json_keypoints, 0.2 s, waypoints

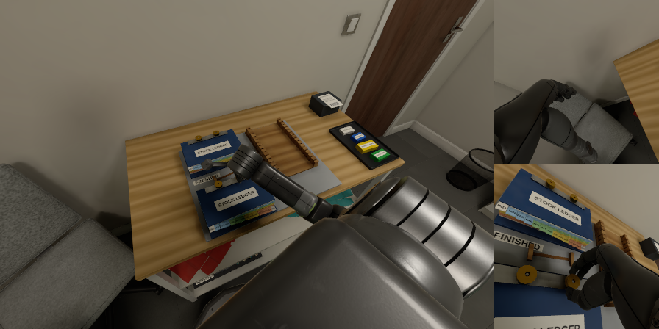R 407 -292 83, 0 1 -100, 82 -57 -1, 20, tips 16 29 124, 24 65 125, 6 64 125, -11 43 56, -22 41 51. L 524 173 441, 0 0 -100, -100 0 0, 96, tips 15 12 123, 21 -106 124, 4 -106 125, -13 -107 122, -28 -104 102. Base. Head -38 50. Camera 52 -48 663, 50 -40 -77, -62 -79 0
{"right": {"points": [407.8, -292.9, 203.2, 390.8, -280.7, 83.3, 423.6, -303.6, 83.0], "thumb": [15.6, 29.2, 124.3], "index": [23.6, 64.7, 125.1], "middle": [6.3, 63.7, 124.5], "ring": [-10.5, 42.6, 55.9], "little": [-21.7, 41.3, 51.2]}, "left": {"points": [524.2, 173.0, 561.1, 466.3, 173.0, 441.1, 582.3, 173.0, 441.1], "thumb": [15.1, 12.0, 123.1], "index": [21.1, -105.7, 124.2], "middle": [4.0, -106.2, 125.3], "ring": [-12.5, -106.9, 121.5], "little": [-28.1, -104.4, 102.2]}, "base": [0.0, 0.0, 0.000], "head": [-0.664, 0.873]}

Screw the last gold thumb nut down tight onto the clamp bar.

{"right": {"points": [407.7, -290.8, 203.6, 400.6, -280.1, 83.6, 415.2, -301.2, 83.6], "thumb": [16.1, 34.1, 123.3], "index": [23.1, 62.2, 124.6], "middle": [6.3, 61.7, 124.0], "ring": [-10.1, 42.2, 56.3], "little": [-21.1, 41.3, 51.1]}, "left": {"points": [524.8, 173.8, 560.8, 466.7, 173.7, 440.8, 582.7, 173.8, 440.7]}, "base": [0.1, 0.0, 0.000]}
